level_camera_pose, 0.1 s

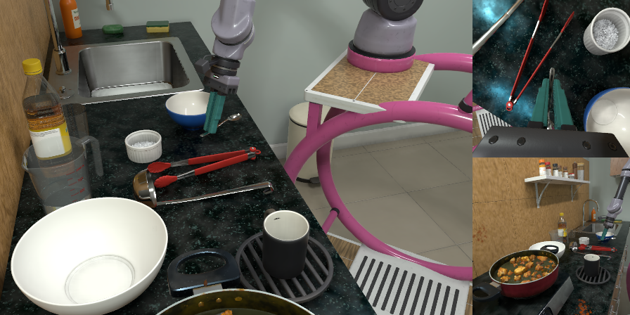R -64 562 987, -24 94 -23, -71 0 71, 7. Camera 640, 0 55 83, 100 0 0
R484641497476594477429500571007

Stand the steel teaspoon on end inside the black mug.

R485631492469592475432497574000
